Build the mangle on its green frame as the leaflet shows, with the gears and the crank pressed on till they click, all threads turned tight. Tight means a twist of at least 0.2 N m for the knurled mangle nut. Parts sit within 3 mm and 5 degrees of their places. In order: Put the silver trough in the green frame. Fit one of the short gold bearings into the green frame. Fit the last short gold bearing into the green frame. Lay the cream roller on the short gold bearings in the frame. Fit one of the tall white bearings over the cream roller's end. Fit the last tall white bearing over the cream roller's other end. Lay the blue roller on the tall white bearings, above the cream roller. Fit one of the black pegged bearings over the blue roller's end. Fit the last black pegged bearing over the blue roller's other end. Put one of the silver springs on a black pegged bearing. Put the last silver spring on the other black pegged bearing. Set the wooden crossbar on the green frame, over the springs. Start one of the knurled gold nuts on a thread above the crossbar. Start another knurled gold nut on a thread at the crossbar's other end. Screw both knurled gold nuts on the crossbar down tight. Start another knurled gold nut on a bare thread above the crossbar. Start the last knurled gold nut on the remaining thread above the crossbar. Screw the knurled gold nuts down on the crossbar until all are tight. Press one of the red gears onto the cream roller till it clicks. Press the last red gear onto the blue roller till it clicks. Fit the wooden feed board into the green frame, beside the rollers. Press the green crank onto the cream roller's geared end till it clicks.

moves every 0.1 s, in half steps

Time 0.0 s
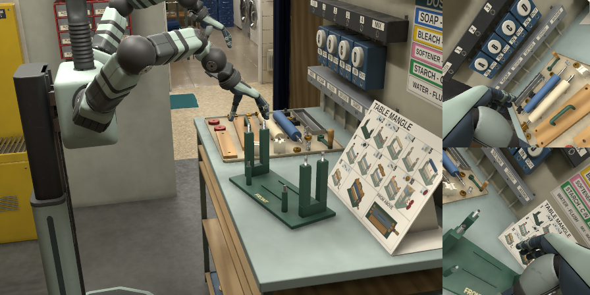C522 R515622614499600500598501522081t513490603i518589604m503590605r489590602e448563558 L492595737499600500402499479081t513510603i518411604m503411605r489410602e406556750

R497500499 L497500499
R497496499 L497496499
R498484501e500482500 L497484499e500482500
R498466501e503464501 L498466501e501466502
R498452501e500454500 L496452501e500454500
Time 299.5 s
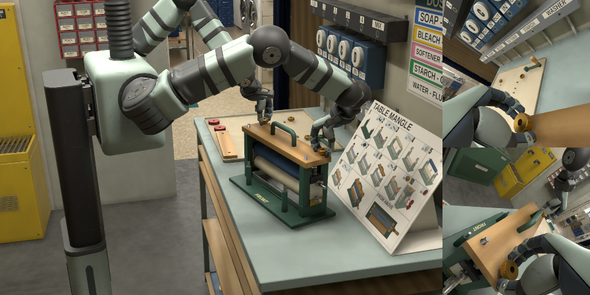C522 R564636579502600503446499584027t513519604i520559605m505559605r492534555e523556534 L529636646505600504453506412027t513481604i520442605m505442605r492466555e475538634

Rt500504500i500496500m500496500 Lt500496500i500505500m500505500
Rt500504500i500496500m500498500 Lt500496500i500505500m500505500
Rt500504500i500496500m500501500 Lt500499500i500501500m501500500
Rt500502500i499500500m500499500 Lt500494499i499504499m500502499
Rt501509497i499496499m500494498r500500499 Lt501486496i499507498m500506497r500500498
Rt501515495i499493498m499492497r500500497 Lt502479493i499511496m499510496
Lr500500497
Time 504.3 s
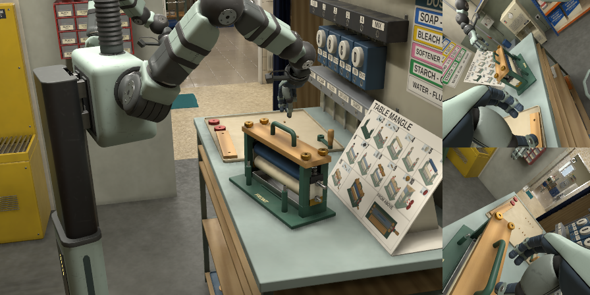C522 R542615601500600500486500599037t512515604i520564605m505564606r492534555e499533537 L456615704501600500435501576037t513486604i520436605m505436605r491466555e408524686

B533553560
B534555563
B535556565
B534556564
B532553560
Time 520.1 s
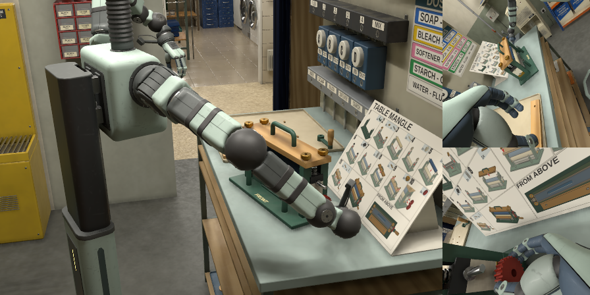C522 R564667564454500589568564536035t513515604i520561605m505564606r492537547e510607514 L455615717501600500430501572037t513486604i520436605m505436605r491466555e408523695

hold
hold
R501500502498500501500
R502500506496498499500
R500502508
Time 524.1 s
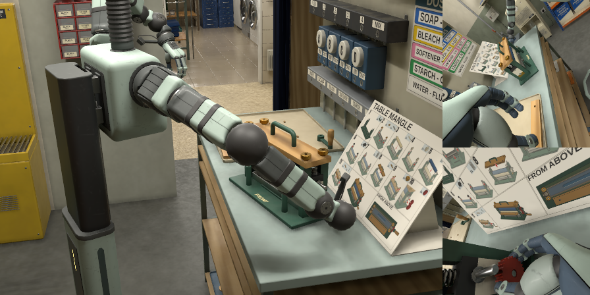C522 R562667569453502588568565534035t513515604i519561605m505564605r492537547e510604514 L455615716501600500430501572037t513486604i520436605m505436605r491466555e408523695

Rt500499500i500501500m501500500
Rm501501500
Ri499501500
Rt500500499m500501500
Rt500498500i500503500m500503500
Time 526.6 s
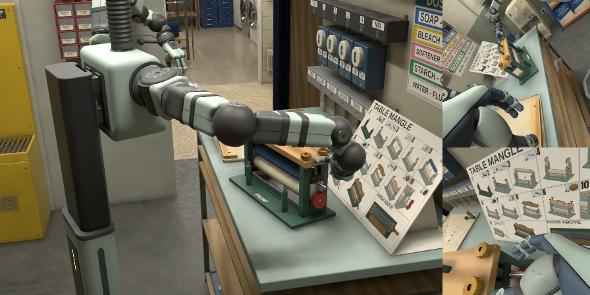C522 R563637563447534578579552532056t513505604i520574605m506573605r492534555e503590506 L455615717501600500430501572037t513486604i520436605m505436605r491466555e408523695

R470430524480486475500
R465436530480486475500e481492487
R463440535480486475500e484490488
R459446536480486475500e489492491
R458452534481488479500e493494498
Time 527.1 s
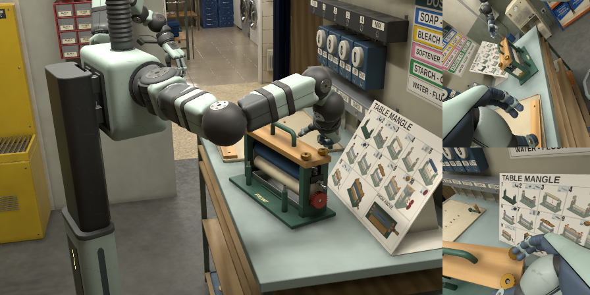C522 R554621571449560562586539534056t513505604i520574605m506573605r492534555e498588503 L454615717501600500430501572037t513486604i520436605m505436605r491466555e408523695

R467460529486490481500
R477472522490492488500
R486486510494496494500
hold
hold
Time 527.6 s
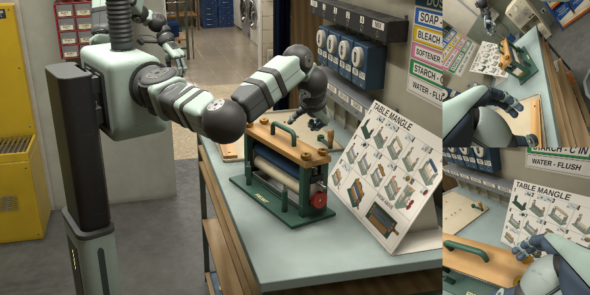C522 R549615575453570553588533535056t513505604i520574605m506573605r492534555e499587503 L455615717501600500430501572037t513486604i520436605m505436605r491466555e408523695

R500502500503500501500
R498502501
hold
hold
B501504505
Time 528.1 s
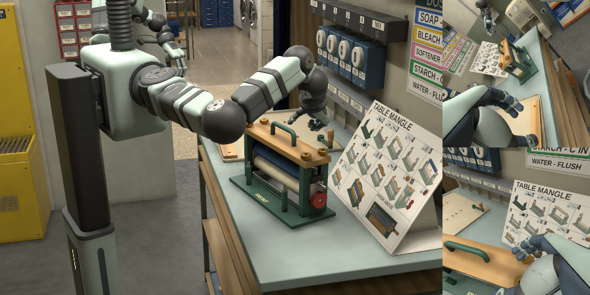C522 R549615575452569554588533535056t513505604i520574605m506573605r492534555e499587503 L455615717501600500430501572037t513486604i520436605m505436605r491466555e408523695

B504510515
B507517527
B509524537
B510531547
B512537556
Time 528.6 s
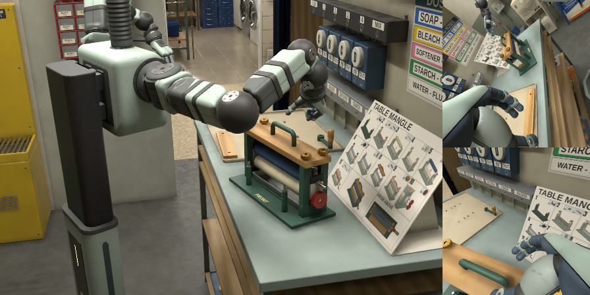C522 R550615600446569549583533545056t513505604i520574605m506573605r492534555e507587523 L440615730501600500423501564037t513486604i520436605m505436605r491466555e396523704

B514542563
B515546569
B515549574
B516552579
B516553581
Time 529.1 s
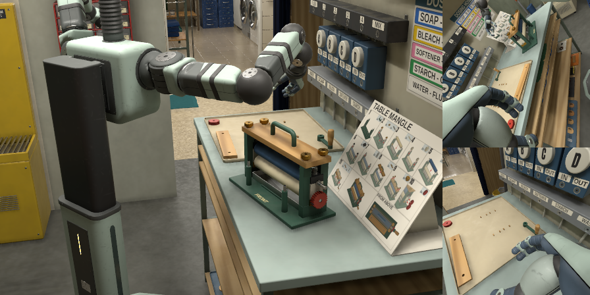C522 R539615659436569533569533565056t513505604i520574605m506573605r492534555e518587574 L400615757501600500409501541037t513486604i520436605m505436605r491466555e363523720

B516553581
B516552579
B516551576
R499500496 B515548572
B514544567
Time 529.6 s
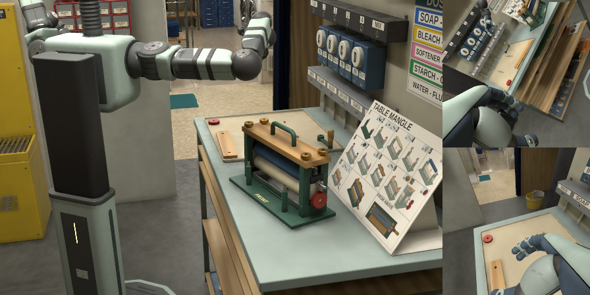C522 R509615719429569513547533582056t513505604i520574605m506573605r492534555e514587631 L348615772501600500401501514037t513486604i520436605m505436605r491466555e324523726

B513538559
B511533551
B509527542
B508521531
B505513520
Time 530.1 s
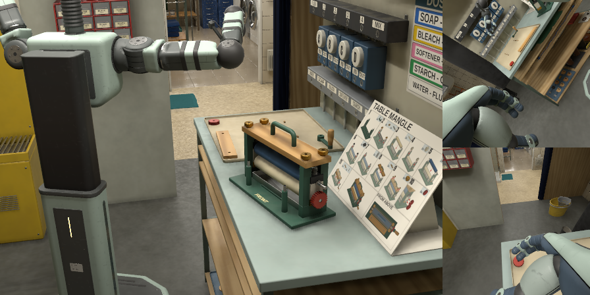C522 R483615750428569500532533589056t513505604i520574605m506573605r492534555e504587664 L315615774501600501400501496037t513486604i520436605m505436605r491466555e300523724

B502506510
hold
hold
hold
hold
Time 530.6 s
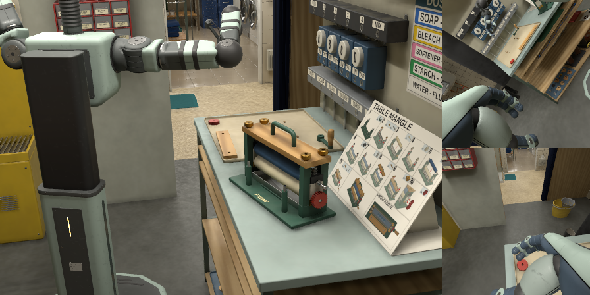C522 R481615752428569499531533589056t513505604i520574605m506573605r492534555e502587667 L313615773501600501400501494037t513486604i520436605m505436605r491466555e298523724

hold
hold
hold
R502514506502498493500t500501500i500498501m500499500
R502528514504494486500
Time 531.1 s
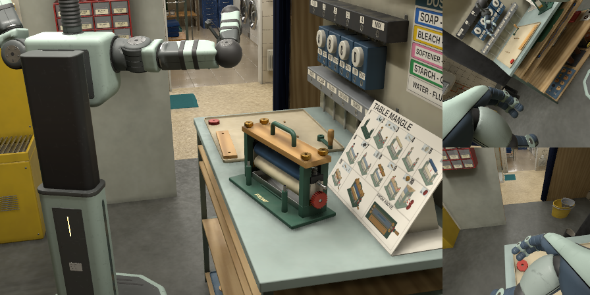C522 R481616753429571499531532590056t513505604i520574605m506573605r492534555e502587668 L312615773501600501400501494037t513486604i520436605m505436605r491466555e298523724

R503542524504490478500i500499500
R505554530504488474500
R506558534505488469500
R508560533507488469500
R506562534507486469500
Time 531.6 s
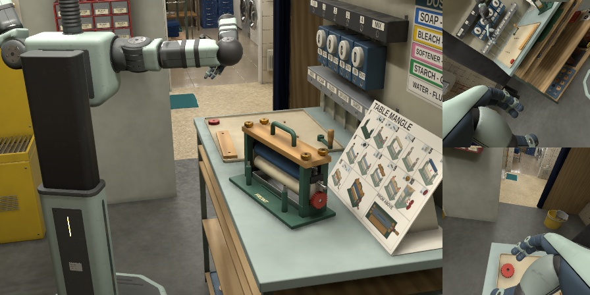C522 R484630761449586496527521594054t513506604i520573605m506573605r492534555e503587674 L312615773501600501400501494037t513486604i520436605m505436605r491466555e298523724

R506562534507486469500
R506562534507488469500
R506562534507488469500
R508562531507486469500
R506560532507486469500
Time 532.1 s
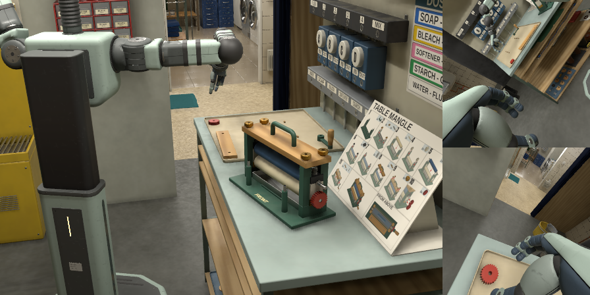C522 R487647770476597496519509598054t513506604i520573605m506573605r492534555e504588682 L312615773501600501400501494037t513486604i520436605m505436605r491466555e298523724

R505560530507488469500
R504556528506488471500
R505544522506490477500
R503532516505494484500
R502518506
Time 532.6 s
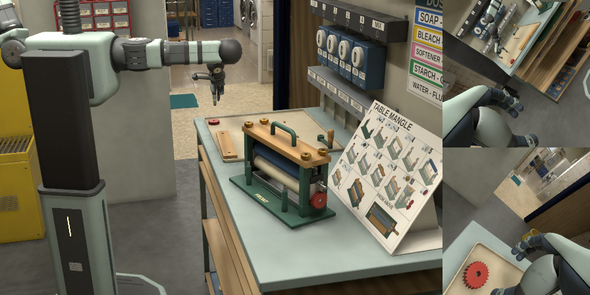C522 R489660777499600500510501600054t513506604i520573605m506573605r492534555e503590689 L312615774501600501400501494037t513486604i520436605m505436605r491466555e298523724

hold
R499500498
hold
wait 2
R496518499
R490540501499500498500
